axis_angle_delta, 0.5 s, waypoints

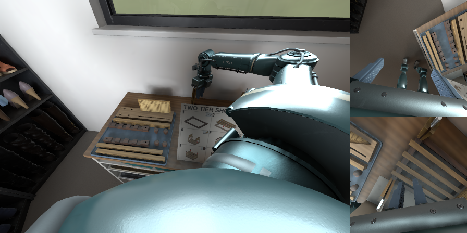R 406 -532 196, 0 0 -100, -5 -100 0, 20. L 526 169 436, 0 0 -100, 0 -100 0, 110. Base. Head -42 47. Camera 88 -53 611, 51 -46 -73, -67 -74 0

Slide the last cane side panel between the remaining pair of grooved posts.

right position: 15.4 13.6 -0.6; rotation: 0.00 0.00 1.00 31.9
left position: 0.0 0.0 0.0
base: 0.0 0.0 0.0
